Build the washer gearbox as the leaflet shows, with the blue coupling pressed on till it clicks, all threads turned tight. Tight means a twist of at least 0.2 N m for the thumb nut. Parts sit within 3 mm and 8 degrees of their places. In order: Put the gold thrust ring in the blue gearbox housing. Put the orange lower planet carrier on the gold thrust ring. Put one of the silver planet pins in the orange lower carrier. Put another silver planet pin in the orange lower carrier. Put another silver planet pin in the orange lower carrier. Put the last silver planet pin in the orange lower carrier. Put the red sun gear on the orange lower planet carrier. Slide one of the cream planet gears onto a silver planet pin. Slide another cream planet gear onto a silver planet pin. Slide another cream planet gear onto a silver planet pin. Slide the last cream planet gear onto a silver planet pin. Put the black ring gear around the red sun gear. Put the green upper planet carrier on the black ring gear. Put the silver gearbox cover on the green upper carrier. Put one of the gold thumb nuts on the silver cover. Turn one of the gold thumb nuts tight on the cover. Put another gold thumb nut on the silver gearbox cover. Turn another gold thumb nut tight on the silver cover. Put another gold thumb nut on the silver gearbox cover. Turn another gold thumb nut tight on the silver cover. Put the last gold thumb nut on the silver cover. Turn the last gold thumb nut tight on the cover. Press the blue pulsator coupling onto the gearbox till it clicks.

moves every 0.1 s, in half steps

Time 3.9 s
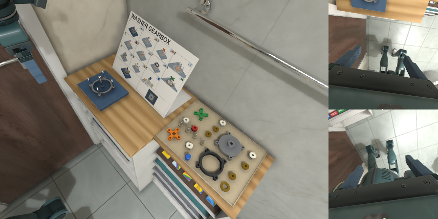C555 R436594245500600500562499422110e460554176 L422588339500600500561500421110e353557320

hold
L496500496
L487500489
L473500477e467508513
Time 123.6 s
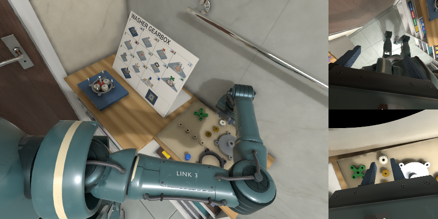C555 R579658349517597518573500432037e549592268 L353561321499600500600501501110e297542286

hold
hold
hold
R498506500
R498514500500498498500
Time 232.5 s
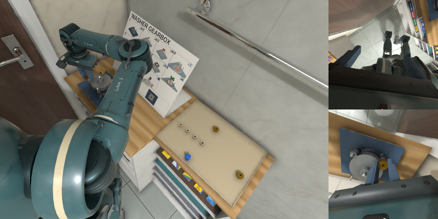C555 R426653393500600500407500537023e487585352 L353561321499600500600501501110e297542286

R502498498498616496500
R500498498498614498500
R500498498500612498500
R500498498500614498500
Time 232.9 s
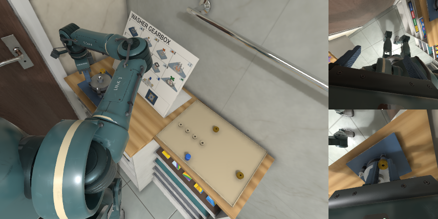C555 R426653393500600500465500594023e487583352 L353561321499600500600501501110e297542286

R500498498498614498500
R500498498498608498500
R500498500498568498500
hold
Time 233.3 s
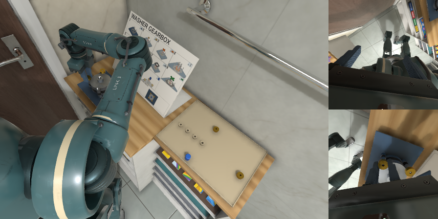C555 R426653393501600499526500597023e487582352 L353561321499600500600501501110e297542286

hold
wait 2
R500498500500500500510
R500498500500500500509
hold
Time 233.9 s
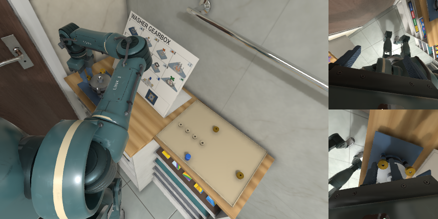C555 R426653393501600500526500597032e487582352 L353561321499600500600501501110e297542286

hold
R500500500498492500500
R500500500500454500500
R500500500500412500500e498498500
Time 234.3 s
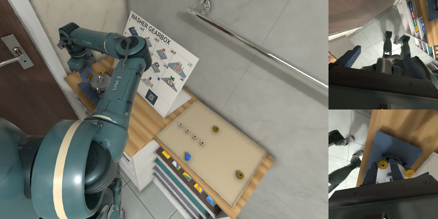C555 R426653393501600499513501599032e486583352 L353561321499600500600501501110e297542286

R500502498500390500500
R500500500500386500500
R500500500500386502500
R500500500498386502500
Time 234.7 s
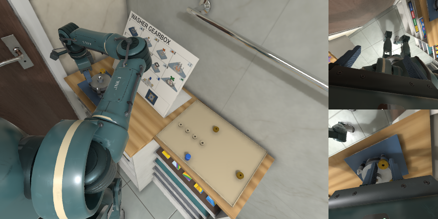C555 R426653393501600500437501577032e487583352 L353561321500600500600500501110e297542286

R500502500498386500500
R500500500500386500500
R500500500500386502500
R502500500500386502500
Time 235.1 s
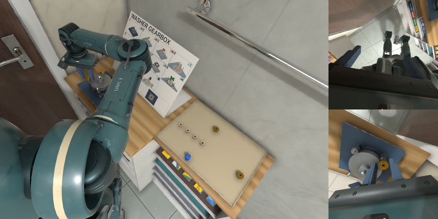C555 R426653393501600499400501505032e487585352 L353561321500600500600500501110e297542286

R500500500500386502500
R500500500500386500500
R500500500500386500500e498496500
R500500500500386502500
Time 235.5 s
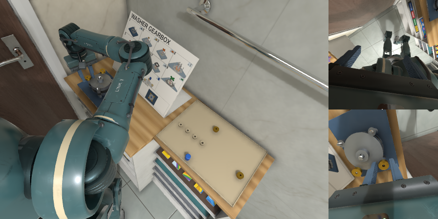C555 R426653393501600499429500429032e487586352 L353561321500600500600500501110e297542286

R500500500498384502500
R500500500498386500500
R498500500500386502500
R500500500500386502500
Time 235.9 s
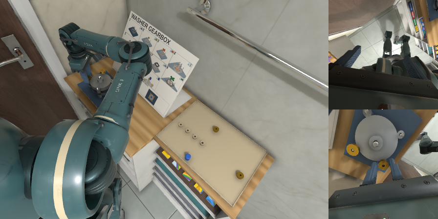C555 R426653393501600499505499400032e487587352 L353561321500600500600500501110e297542286

R500500500500384502500
R500500500500384500500
R500500500500386500500
R500500500498386500500
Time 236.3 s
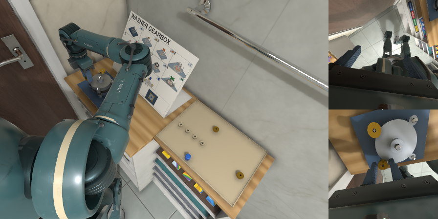C555 R426653393501600500571499430032e487588352 L353561321499600500600501501110e297542286

R500500500498386502500
R500500500500386502500e502500500
R502500500500386502500
R500500500500394500500
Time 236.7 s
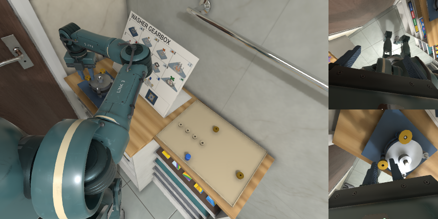C555 R426653393500600499599500515032e488588352 L353561321500600500600500501110e297541286

R500502500500432500500
R500500500500474500500
hold
R500500500500500500481
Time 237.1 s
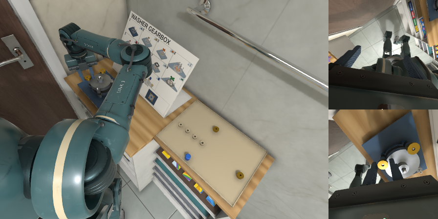C555 R426653393501600499589500545032e488589352 L353561321500600500600500501110e297541286

hold
hold
hold
R502500500500508500500
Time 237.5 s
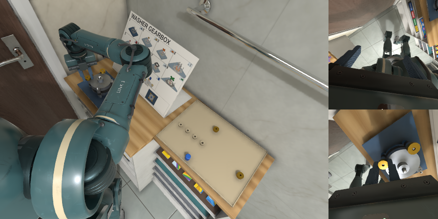C555 R426653393501600499589500545023e488589352 L353561321500600500600500501110e297541286

R500500500500546500500
R500500500500588498500
R502500500500610498500
R502500500500614498500e498490500
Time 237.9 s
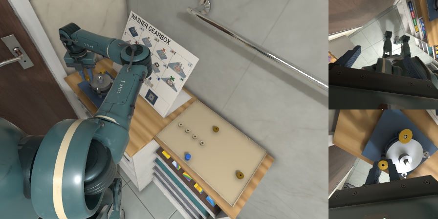C555 R426653393500600499600500493023e488589352 L353561321499600500600501501110e297541286

R502500500500614498500
R502500500500616498500
R502500500500616496500
R502500500500614496500
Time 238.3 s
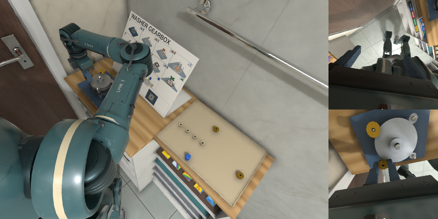C555 R426653393499600499569500428023e488587352 L353561321499600500600501501110e297542286

R502500500500614496500
R502500500500614498500
R502500500498614498500
R502500500498614498500
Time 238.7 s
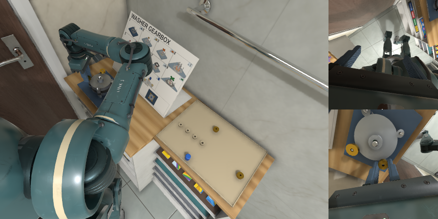C555 R426653393500600500483500401023e488587352 L353561321500600500600500501110e297542286

R502500500498616498500
R502500500498614498500
R502500498498614498500e496488500
R502500498500614498500
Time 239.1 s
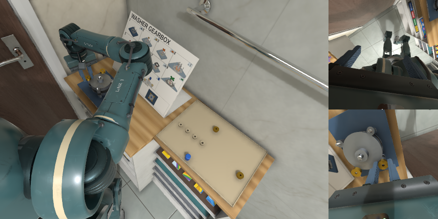C555 R426653393500600500421500438023e487586352 L353561321500600500600500501110e297542286

R502498498500614498500
R502498498498616498500
R502498498498614498500
R502498498498614496500
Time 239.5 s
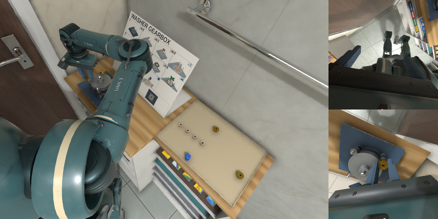C555 R426653393500600500404500528023e487585352 L353561321500600500600500501110e297542286

R502498498498614496500
R500498498500614498500
R500498498500614498500
R500498498500614498500
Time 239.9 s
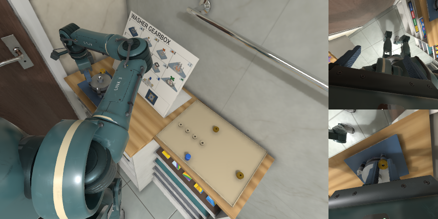C555 R426653393500600500455500589023e487584352 L353561321499600500600501501110e297542286

R500498498498616498500
R500498500498606498500
R500498500498568498500
hold
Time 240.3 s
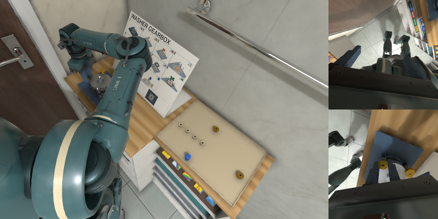C555 R426653393500600500524500597023e487583352 L353561321499600500600501501110e297542286

hold
hold
R500498500500500500510
R500498500500500500509
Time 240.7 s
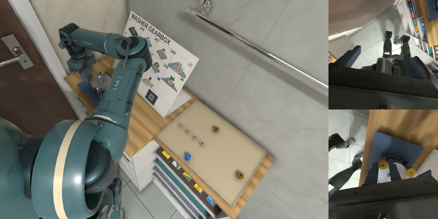C555 R426653393500600500526500596031e487583352 L353561321499600500600501501110e297542286

hold
hold
R500502498498474498500e494494501
R500500500498430500500
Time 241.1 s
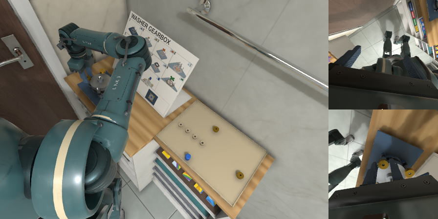C555 R426653393501600499513501599032e486582352 L353561321499600500600501501110e297542286

R500500500500400502500
R502502500500388502500
R500500500500386500500
R500500500500384500500
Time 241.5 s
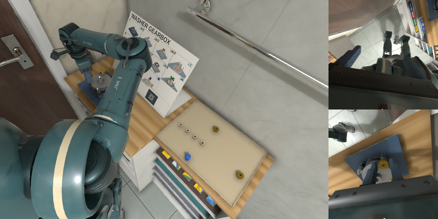C555 R426653393501600499436501577032e487583352 L353561321500600500600500501110e297542286

R500500500500386500500
R500500500500386502500
R500500500500386502500
R500500500500386502500
